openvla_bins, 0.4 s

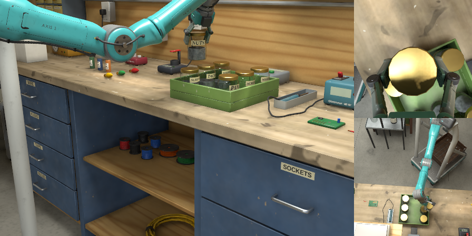R 72 -290 1570, -18 69 70, 93 -12 35, 69. Camera 393, -1 -95 -30

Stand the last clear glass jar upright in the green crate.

179 141 84 128 133 129 158
